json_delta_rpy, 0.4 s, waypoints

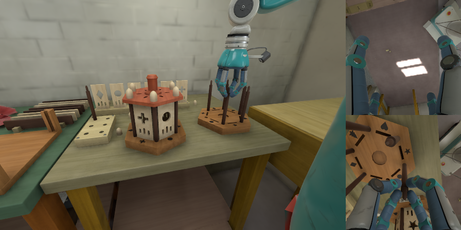R 316 -503 139, 1 0 -100, 5 100 0, 15, tips 0 -13 123, 15 0 123, 0 15 123, -13 0 123. L 421 419 339, 0 1 -100, 0 -100 -1, 126, tips 0 73 123, 73 0 123, 0 -73 123, -73 0 123. Base. Head -45 24. Camera 142 -75 256, 64 -65 -42, -71 -70 -1

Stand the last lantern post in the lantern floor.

{"right": {"position": {"x": 17.2, "y": 37.0, "z": 72.9}, "rotation": {"roll": 0.0, "pitch": 0.0, "yaw": 0.1}, "grip": 0.31, "thumb": {"thumb_x": 0.0, "thumb_y": -13.0, "thumb_z": 0.0}, "index": {"index_x": 10.9, "index_y": 0.0, "index_z": 0.0}, "middle": {"middle_x": 0.0, "middle_y": 10.7, "middle_z": 0.0}, "ring": {"ring_x": -13.2, "ring_y": 0.0, "ring_z": 0.0}}, "left": {"position": {"x": -0.3, "y": 0.3, "z": -0.1}}, "head": {"pan": 0.1, "tilt": 0.0}}
